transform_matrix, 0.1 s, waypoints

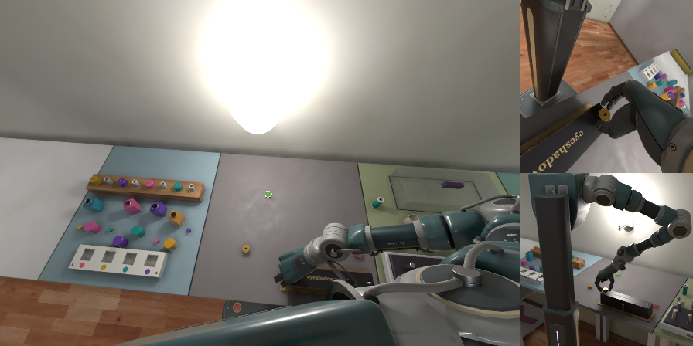R 176 -125 87, -1 0 -100, -24 97 1, 30, tips 14 23 124, 24 69 125, 6 68 124, -10 41 56, -21 40 52. Base. Camera 119 -17 823, 52 -9 -85, -17 -99 0
matrix: -0.971 -0.238 -0.012 0.176 -0.238 0.971 0.004 -0.125 0.011 0.007 -1.000 0.087; gripper: 0.030; thumb: 0.014 0.023 0.124; index: 0.024 0.069 0.125; middle: 0.006 0.068 0.124; ring: -0.010 0.041 0.056; little: -0.021 0.040 0.052
base: 0.000 0.000 0.000

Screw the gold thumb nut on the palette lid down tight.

matrix: -0.962 -0.272 -0.015 0.176 -0.272 0.962 -0.004 -0.126 0.015 0.000 -1.000 0.086; thumb: 0.015 0.023 0.123; middle: 0.006 0.069 0.124; little: -0.021 0.039 0.052
base: -0.001 0.000 0.000
